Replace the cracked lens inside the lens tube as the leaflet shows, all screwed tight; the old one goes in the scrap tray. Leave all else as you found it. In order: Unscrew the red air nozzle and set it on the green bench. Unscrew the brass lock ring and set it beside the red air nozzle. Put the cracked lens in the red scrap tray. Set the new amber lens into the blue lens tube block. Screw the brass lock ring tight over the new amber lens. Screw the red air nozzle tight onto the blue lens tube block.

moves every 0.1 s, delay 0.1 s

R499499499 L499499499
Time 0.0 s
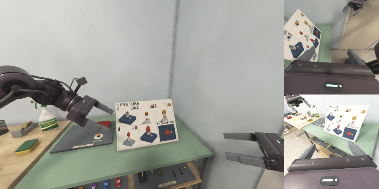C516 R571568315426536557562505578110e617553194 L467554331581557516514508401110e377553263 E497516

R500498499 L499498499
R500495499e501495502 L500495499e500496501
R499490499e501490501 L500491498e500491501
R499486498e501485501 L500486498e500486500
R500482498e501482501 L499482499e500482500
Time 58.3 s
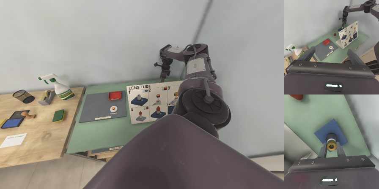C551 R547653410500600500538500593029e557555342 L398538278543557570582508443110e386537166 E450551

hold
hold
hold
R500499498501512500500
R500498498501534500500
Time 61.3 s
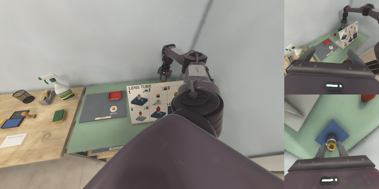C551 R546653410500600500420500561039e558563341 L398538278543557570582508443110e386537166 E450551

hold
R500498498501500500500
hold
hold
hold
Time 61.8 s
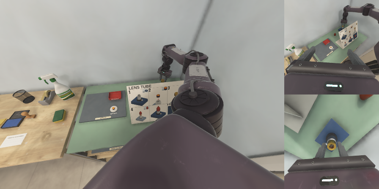C551 R546653411500600500421500562039e558563341 L398538278543557570582508443110e386537166 E450551

hold
hold
R500500498
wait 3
R500499497500500500461
hold
hold
R500498498
hold
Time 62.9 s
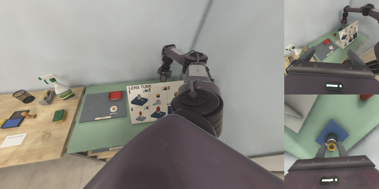C551 R546653410500600500421500562034e558563341 L398538278543557570582508443110e386537166 E450551

hold
R500498498500488500500
R500498498500466500500
R500498498500451500500
R500498498500446500500
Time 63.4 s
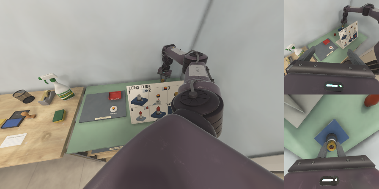C551 R546653410500600500409500540029e558563341 L398538278543557570582508443110e386537166 E450551

R500498498500446500500
R500498498500446500500
R500498498500446500500e495495503
R500498498500447500500
R500498498500447500500
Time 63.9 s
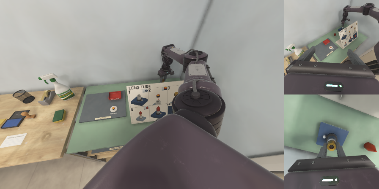C551 R546653410500600500419500441029e558561341 L398538278543557570582508443110e386537166 E450551

R500498498500446500500
R500498498500446500500
R499498498500446500500
R499498498500446500500
R499498498500446500500
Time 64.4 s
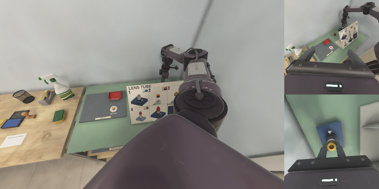C551 R546653411500600500509500400029e558559341 L398538278543557570582508443110e386538166 E450551

R500498497500446500500
R500498497500446500500
R500498497500447500500
R500498497500446500500e496495502
R500498497500446500500
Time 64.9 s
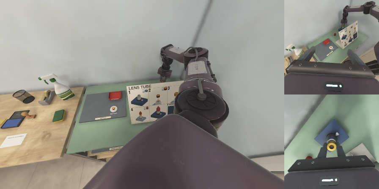C551 R546653410500600500590500457029e558558341 L398538278543557570582507443110e386538166 E450551

R500498497500447500500
R500498497500446500500
R500498497500446500500
R500498497500446500500
R500498497500446500500
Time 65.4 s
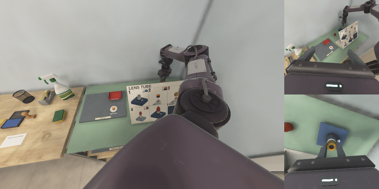C551 R546653410500600500582500557029e558556341 L398538278543557570582507443110e386537166 E450551

R500498497500459500500
R500498497500481500500
hold
hold
R500498498500500500510
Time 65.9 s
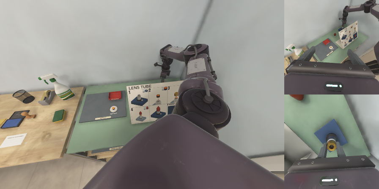C551 R546653410500600500537500593029e558555341 L398538278543557570582508443110e386537166 E450551

hold
hold
hold
hold
hold
hold
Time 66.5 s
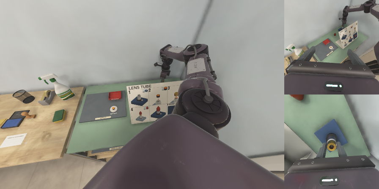C551 R546653410500600500537500593039e557555342 L398538278543557570582508443110e386537166 E450551

hold
R501499498500504500500
R501499498500524500500
R500498498500544500500
R500498498500552500500
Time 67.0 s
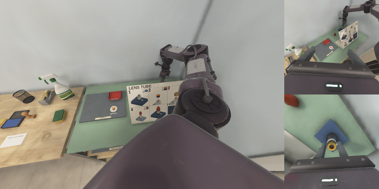C551 R546653411500600500559500580039e558555342 L398538278543557570582507443110e386537166 E450551

R501499498500553500500e497502501
R501499498500554500500
R500498498501554500500
R500499498500554499500
R500499498500554500500
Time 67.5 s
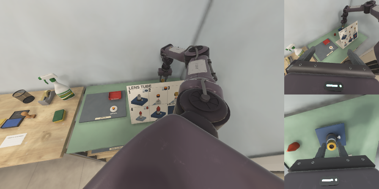C551 R547653410500600500600500490039e559556341 L398537278543557570582507443110e387537166 E450551

R499499498500554500500
R501498498500554500500
R500498498500553500500
R501499498500553500500
R500499498500554500500
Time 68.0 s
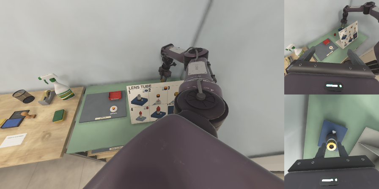C551 R547653411500600500542500409039e558559341 L398537278543557570582508443110e386537166 E450551

R500499498500554500500e495501502
R500499498500554500500
R499498498500554500500
R500499497500554500500
R500499498500553500500
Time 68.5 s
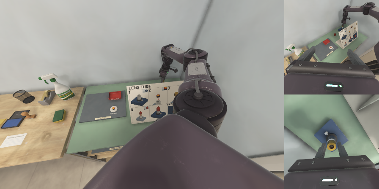C551 R546653410500600500442500418039e558560341 L398538278543557570582507443110e386538166 E450551

R501498498500553500500
R500498498500554500500
R500499498500554500500
R499499498500554500500
R500499497500553500500
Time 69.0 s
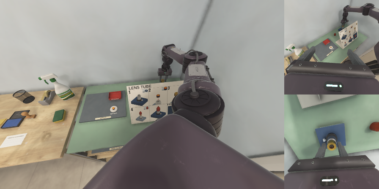C551 R547653411500600500400500508039e558562341 L398538278543557570582508443110e386538166 E450551

R500499497500549500500
R500498498500531500500
hold
hold
hold
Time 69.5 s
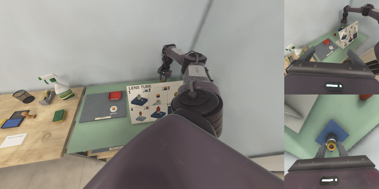C551 R546653410500600499421500562039e557564341 L398538278543557570582508443110e386538166 E450551

R501499498501500500461
hold
hold
hold
hold
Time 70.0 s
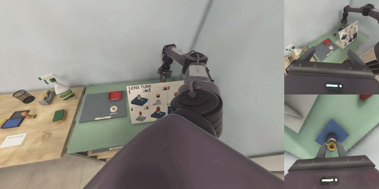C551 R546653411500600500421500562030e558563341 L398538278543557570582508443110e386538166 E450551

hold
R500499497500487500500
R500499497500465500500e496497503
R500499497500451500500
R500499497500447500500
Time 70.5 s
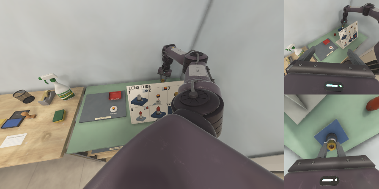C551 R546653411500600500405500531030e558563341 L398538278543557570582508443110e386538166 E450551

R500499497500446500500
R500499497500446500500
R500499497500446500500
R500499497500446500500
R500499497500446500500
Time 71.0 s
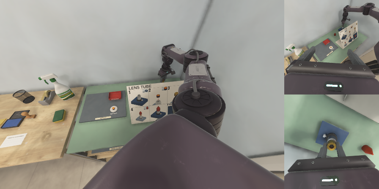C551 R546653410500600500425500434030e558561341 L398538278543557570582507443110e386538166 E450551

R500499498500446500500e494496503
R500499498500446500500
R500499498500446500500
R500499498500446500500
R500499498500446500500
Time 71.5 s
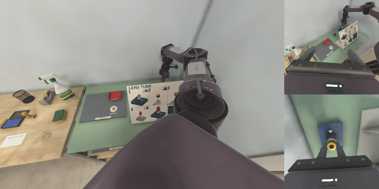C551 R546653411500600500519500402030e558559341 L398538278543557570582508443110e386537166 E450551

R500499498500446500500
R500499498500447500500
R500498498500447500500
R500498498500446500500
R500498498500446500500
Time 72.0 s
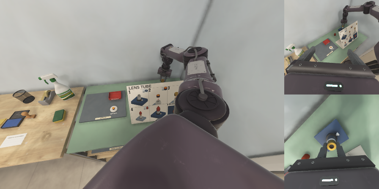C551 R546653411500600500594500467030e558558342 L398538278543557570582508443110e386537166 E450551

R500497498500446500500
R500497498500446500500e497494501
R500496498500446500500 Le500498502
R500496498501447500500e499495501
R501497498501447500500
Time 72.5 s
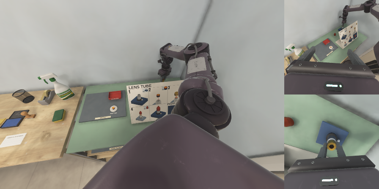C551 R546651411500600500576500565030e558554342 L398537278544557570582508443110e387538166 E450551

R502499497500459500500
R500498498500480500500
hold
hold
hold
R501488498500503500500
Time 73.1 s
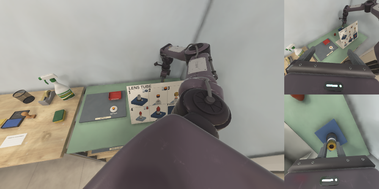C551 R546652410500600500537499593030e559554341 L398538278543557570582507443110e387537166 E450551

R498479498500507500500
R484480495500515500500
R469487491500522500500
R458497489499522500500
R451507488499520500500
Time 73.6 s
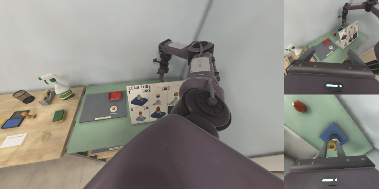C551 R539644409500600501557499582030e559552341 L398538278543557570582508443110e386537166 E450551

R451517489500521500500
R458525490500524500500
R473536492500525501500
R487545495501525501500
R497545498501522500500
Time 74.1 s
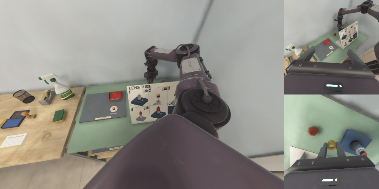C551 R517657404500600499586500551030e549557345 L398538278543557570582507443110e387537166 E450551

R500539499501517500500
R500527499501509501500
R501515498501503500500
R501506498
hold
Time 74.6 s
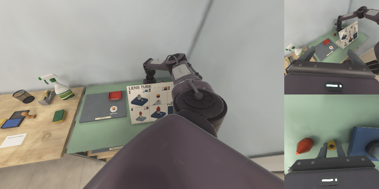C551 R515676404500600500596500527030e541567344 L398538278543557570582508443110e387537166 E450551

hold
hold
R500500499500500500511
hold
hold
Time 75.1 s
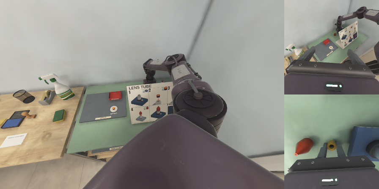C551 R515676404500600500596500526030e540567345 L398538278543557570582508443110e387537166 E450551

hold
hold
hold
R501496498
R500486498
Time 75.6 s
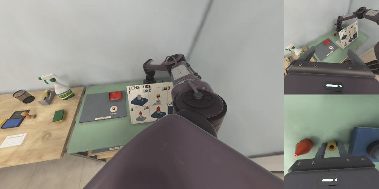C551 R515676404500600500596500527041e540567344 L398538278543557570582507443110e387537166 E450551

R500473498500501500500
R501460498500505500500
R502451498500509500500e515475500
R507449500503510500500e522477497
R514453502506511500500
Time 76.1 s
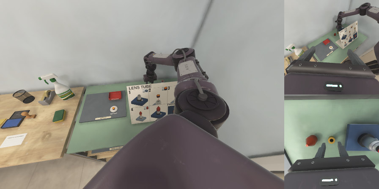C551 R516660404500600500598500519041e548558344 L398538278543557570582507443110e387537166 E450551

R525466504510511499500
R533480506513510499500
R537491508515509500500
R538496508516508500500
R537498508516507500500
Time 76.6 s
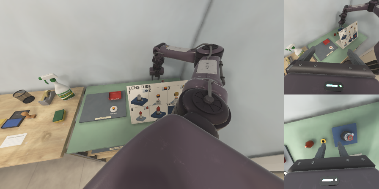C551 R530644408502598521600498499041e570553336 L398538278544557570582508443110e387537166 E450551

R534500507516506500500
R527503505512505500500
R518504503508504501500
R509504501504502501500
hold
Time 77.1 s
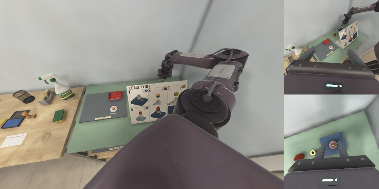C551 R546645412506590544599500488041e583553326 L398538278543557570582508443110e386537166 E450551

R500500499
hold
hold
hold
R500505498501500500500
R500510498
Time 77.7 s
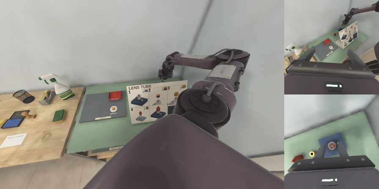C551 R547646412506589545599500488041e583553325 L398538278543557570582508443110e386537166 E450551

R500510499
R500507499
R500504498
hold
hold
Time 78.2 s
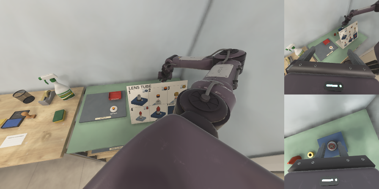C551 R547651412506589545599500487041e582553327 L398538278543557570582507443110e387537166 E450551

hold
hold
R500499499
hold
R500499499
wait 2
R501499499500500500493
hold
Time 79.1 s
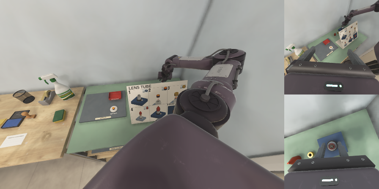C551 R547651412506589545599500488041e582553327 L398538278543557570582508443110e386537166 E450551

hold
R500498499500500500493
hold
R500498499500500500493
hold
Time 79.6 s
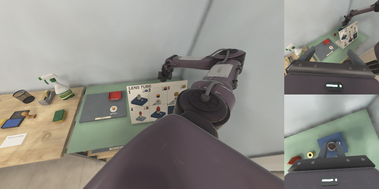C551 R547651412506589545599500488022e581553327 L398538278543557570582508443110e386537166 E450551

R500499498501500500493
hold
hold
R500498499
R500492499500500500493
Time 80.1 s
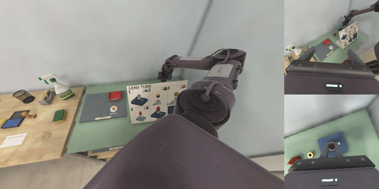C551 R547651412506589546599500488019e582553327 L398538278543557570582508443110e386537166 E450551

R497484498500499500504
R484480495
R469480492500499500500
R458486491500498500500
R451494490500497500500
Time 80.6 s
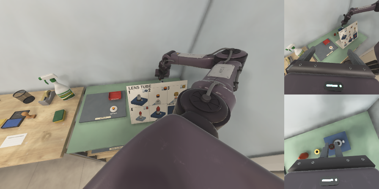C551 R537643411505589546599500489019e581553327 L398538278543557570582508443110e386537166 E450551

R449497489500497500500
R450498489500497500500
R451498489500497500500
R450497488e466500520
R450497488500498500500e464498520
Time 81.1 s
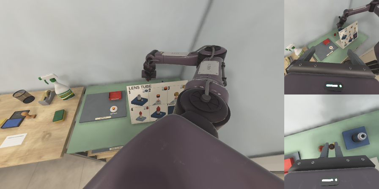C551 R509642405502589546600500495019e570554336 L398538278543557570582507443110e387537166 E450551

R450497489501497500500e462498517
R450498489501497500500
R450498489500497500500
R451498488500497500500
R450498488500497500500
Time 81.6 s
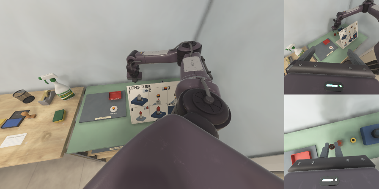C551 R481641400500589546600500500019e550553344 L398538278543557570582507443110e387537166 E450551

R450497489500497500500
R450497489501497501500
R451500488501498500500
R452504487501498500500
R454512486501497500500
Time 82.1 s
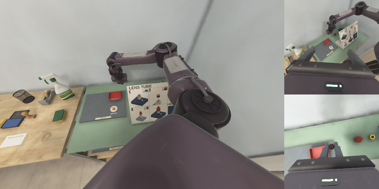C551 R453641394498589547600500505019e526555347 L399538278543557570582508443110e387537166 E450551

R460520485
R474530484500498501500
R488536485e478518491
R497532489e485514493
R501521493
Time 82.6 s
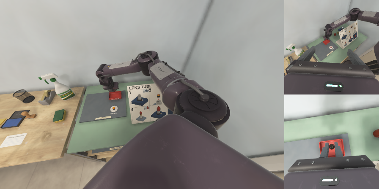C551 R437657387496588547600500508019e508562343 L399538278543557570582508443110e388537166 E450551

R503510496
R502503498
hold
hold
hold
hold
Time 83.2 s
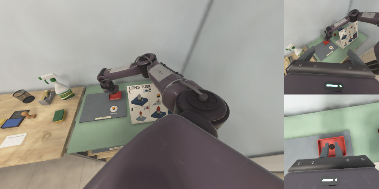C551 R437661385496588547600500508019e507565342 L399538278543557570582507443110e387537166 E450551

hold
R502499500
hold
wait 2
R502510497
R501520496
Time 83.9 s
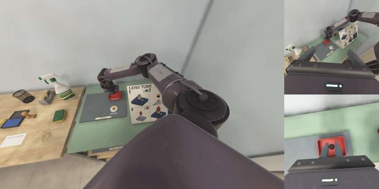C551 R437662386496588547600500508019e507565342 L399538278543557570582508443110e387537166 E450551

R501521496
R501515497
R501507498
hold
hold
